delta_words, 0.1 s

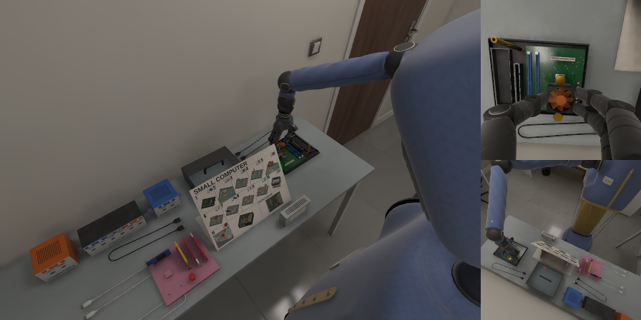R 189 961 988, 0 100 -1, -81 -1 -59, 44, tips 0 -34 176, 15 33 178, -15 33 178. Base. Camera 1065, -2 74 67, 100 3 0

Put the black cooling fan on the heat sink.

R left 6 down 13 away 12 tipaway 1 close 15t500524492i500481495m500480495 B500500500
